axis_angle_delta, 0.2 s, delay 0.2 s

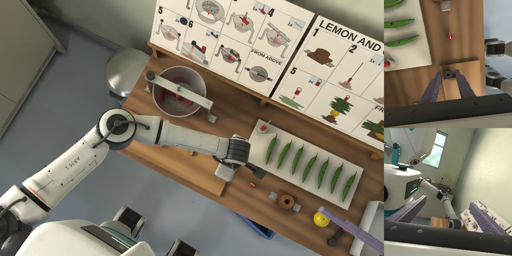R 330 -268 1265, 9 99 -7, 98 -8 16, 128. L 459 -89 793, 0 0 -100, -100 -7 0, 42. Base. Camera 283 -59 1915, 19 11 -97, 51 -86 0

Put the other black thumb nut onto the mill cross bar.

right position: 0.0 0.0 0.0
left position: 0.0 0.0 -0.7
base: 0.0 0.0 0.0
